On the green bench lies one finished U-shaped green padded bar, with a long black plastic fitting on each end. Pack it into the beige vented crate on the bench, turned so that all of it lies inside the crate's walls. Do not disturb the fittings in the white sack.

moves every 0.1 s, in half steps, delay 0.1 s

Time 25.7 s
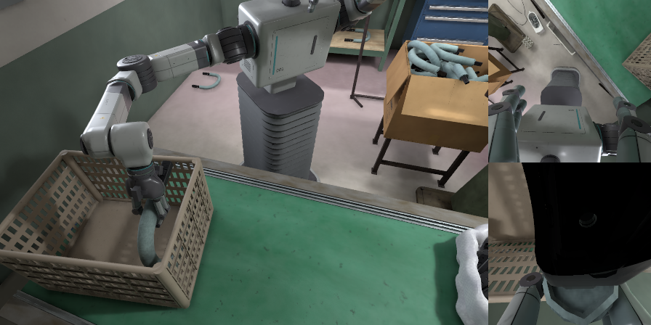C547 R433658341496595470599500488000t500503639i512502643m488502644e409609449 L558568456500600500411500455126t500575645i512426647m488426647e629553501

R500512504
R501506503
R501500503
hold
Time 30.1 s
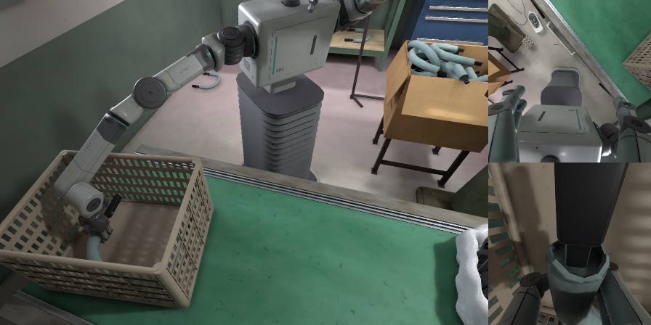C547 R358719363474597498596525487000t500503640i512501644m488501644e416624441 L558568456500600500411500455126t500575645i512426647m488426647e629554500

R502496505t500515490i500484491m500484491
R502496505500500500500t500510493i500489494m500489494
Rt500504497i500494497m500494497
Rt500498500i500499500m500499500
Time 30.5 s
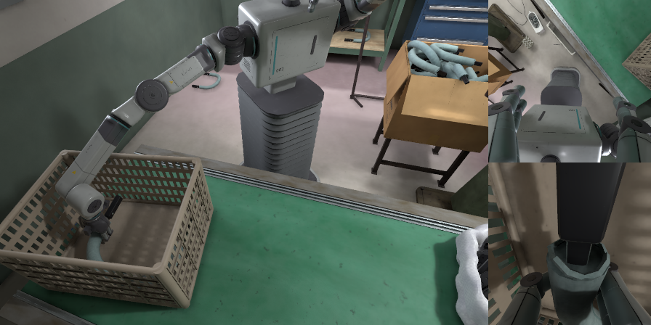C547 R358719364473596498596526487000t500503640i512501644m488501644e417625440 L558568456500600500411500455126t500575645i512426647m488426647e629553501

Rt500496502i500501501m500501501
R504492505t500483505i500514503m500514503
Rt500469505i500529502m500529502
R502492505t500465505i500534501m500534501
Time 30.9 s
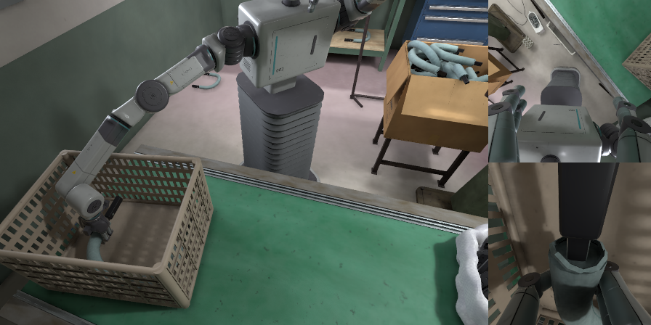C547 R358719364473596498596526487000t500500641i512504646m488504646e417625440 L558568456500600500411500455126t500575645i512426647m488426647e629553501

Rt500471501i500525499m500525499
Rt500485500i500513499m500516498
hold
Rt500499500m500501500
